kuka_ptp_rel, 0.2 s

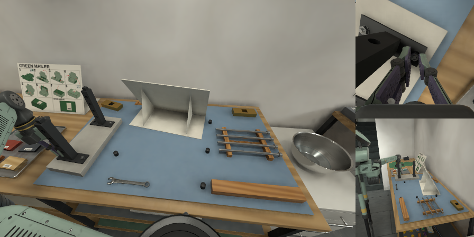R joints -86 99 93 56 73 99 13, 569 522 69, -2 -18 -98, -28 94 -17, 13. Torso joints 600. Base. Camera 240 3 557, 75 3 -66, 3 -100 0

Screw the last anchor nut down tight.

PTP_REL {A1 -0.23, A2 -0.82, A3 -1.49, A4 0.56, A5 1.42, A6 0.62, A7 23.51}
GRIP(12.1)
